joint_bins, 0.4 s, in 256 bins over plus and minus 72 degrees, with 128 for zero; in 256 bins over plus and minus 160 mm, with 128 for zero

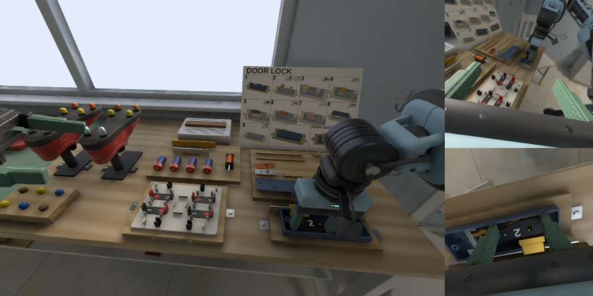R joints -15 124 51 133 -78 72 -95, 401 -252 40, 1 0 -100, 30 95 1, 63. L joints 86 39 -12 107 -63 83 -31, 495 168 250, 1 -96 -26, -100 -1 1, 110. Torso joints 263. Base. Camera 242 -19 398, 79 -18 -59, -22 -98 0

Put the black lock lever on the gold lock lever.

128 128 128 128 128 128 128 180 128 128 128 128 128 128 128 255 128 128 128 128
